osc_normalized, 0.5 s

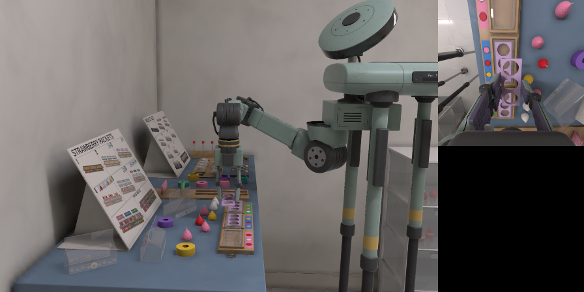R 541 150 91, 0 -4 -100, 100 1 0, 38. Base. Camera 491 1389 447, 6 -98 -16, -100 -7 1

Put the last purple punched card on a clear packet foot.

[-0.074, 0.716, -0.020, -0.017, 0.006, -0.011, 0.46, 0.000, 0.000, 0.000]
